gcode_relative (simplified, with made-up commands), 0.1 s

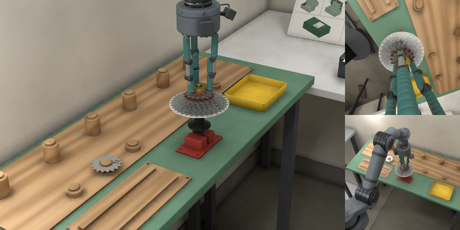R 620 -94 170, 0 0 -100, 95 30 0, 38. Base. Camera -37 982 775, 50 -72 -48, -83 -55 -3

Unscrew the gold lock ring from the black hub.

G91 G1 X0.0 Y0.0 Z0.0 A0.0 B0.0 C0.0 S48.4
